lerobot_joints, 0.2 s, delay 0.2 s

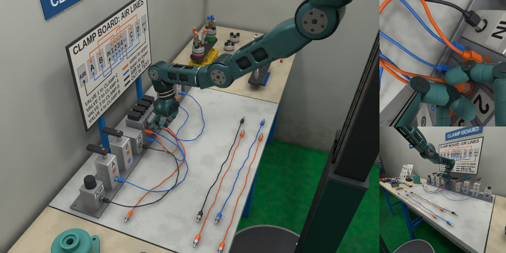R joints 6 40 40 7 -105 -12, 569 0 74, 28 22 -93, 96 1 29, 17, tips 0 28 103, 11 6 131, -9 5 133. Torso joints 840. Base. Camera 29 923 973, 31 -71 -64, -92 -40 0
{"j1.pos": 5.6, "j2.pos": 40.1, "j3.pos": 40.2, "j4.pos": 7.1, "j5.pos": -105.1, "j6.pos": -11.9, "grip.pos": 12, "thumb_x.pos": 0.0, "thumb_y.pos": 28.5, "thumb_z.pos": 103.1, "index_x.pos": 10.7, "index_y.pos": 6.2, "index_z.pos": 131.0, "middle_x.pos": -8.8, "middle_y.pos": 5.1, "middle_z.pos": 132.9, "t1.pos": 839.8, "forward.pos": 0.0, "left.pos": 0.0, "turn_left.pos": 0.0}

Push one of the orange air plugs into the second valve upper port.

{"j1.pos": 5.5, "j2.pos": 37.3, "j3.pos": 46.8, "j4.pos": 7.0, "j5.pos": -108.2, "j6.pos": -11.5, "grip.pos": 10, "thumb_x.pos": 0.0, "thumb_y.pos": 29.4, "thumb_z.pos": 105.1, "index_x.pos": 9.0, "index_y.pos": 5.7, "index_z.pos": 130.3, "middle_x.pos": -7.3, "middle_y.pos": 4.4, "middle_z.pos": 133.8, "t1.pos": 839.8, "forward.pos": 0.4, "left.pos": 0.0, "turn_left.pos": 0.0}
